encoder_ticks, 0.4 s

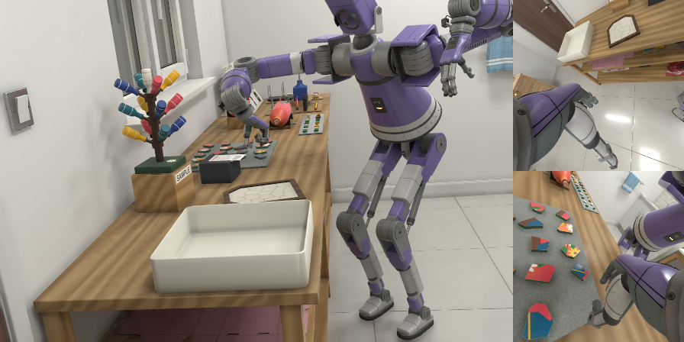R joints 120 60 -99 100 109 -100 -132, 410 -290 65, 10 -2 -100, -99 13 -10, 21, tips 16 22 107, 17 73 107, 6 43 74, -10 40 66. L joints 100 134 -43 134 116 -79 -4, 231 412 286, -27 18 -94, -94 16 30, 96, tips 15 12 123, 21 -106 124, 4 -106 125, -12 -107 122. Torso joints 319. Base. Camera 1839 1207 560, -66 -70 -27, -70 70 -11
3417,2730,919,3191,3293,914,551,21,16,22,107,17,73,107,6,43,74,-10,40,66,3191,3570,1560,3576,3371,1146,2006,96,15,12,123,21,-106,124,4,-106,125,-12,-107,122,319,0,0,2048

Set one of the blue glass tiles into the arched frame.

3417,2730,919,3189,3293,914,550,21,16,22,107,17,73,108,6,43,75,-10,40,67,3190,3569,1561,3575,3371,1146,2006,96,15,12,123,21,-106,124,4,-106,125,-12,-107,122,319,22,25,1945
